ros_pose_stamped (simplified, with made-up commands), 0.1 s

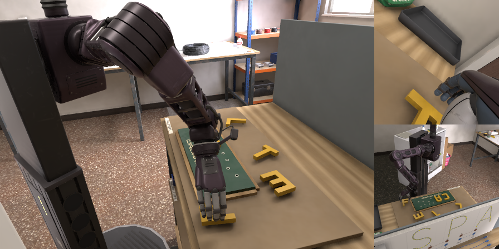R 75 -519 915, 1 0 -100, -70 -72 0, 66, tips 13 0 105, 17 79 106, 3 79 105, -11 79 102, -23 80 90. Base. Camera -273 -765 1341, 66 61 -45, 65 -75 -7
pose: {position: {x: 0.0749, y: -0.5185, z: 0.9154}, orientation: {x: -0.927, y: 0.376, z: -0.003, w: 0.001}}
gripper: {position: 0.0664}
thumb: {thumb_x: 0.0127, thumb_y: -0.0004, thumb_z: 0.1047}
index: {index_x: 0.0173, index_y: 0.0787, index_z: 0.1058}
middle: {middle_x: 0.0029, middle_y: 0.0786, middle_z: 0.1054}
ring: {ring_x: -0.0107, ring_y: 0.0788, ring_z: 0.1023}
little: {little_x: -0.0231, little_y: 0.0801, little_z: 0.0898}
base: {forward: 0.0000, left: 0.0000, turn_left: 0.000}

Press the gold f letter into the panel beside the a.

pose: {position: {x: 0.0736, y: -0.5197, z: 0.9105}, orientation: {x: -0.923, y: 0.386, z: -0.001, w: -0.002}}
gripper: {position: 0.0667}
thumb: {thumb_x: 0.0123, thumb_y: -0.0012, thumb_z: 0.1048}
index: {index_x: 0.0172, index_y: 0.0794, index_z: 0.1057}
middle: {middle_x: 0.0029, middle_y: 0.0784, middle_z: 0.1054}
ring: {ring_x: -0.0107, ring_y: 0.0787, ring_z: 0.1023}
little: {little_x: -0.0234, little_y: 0.0801, little_z: 0.0896}
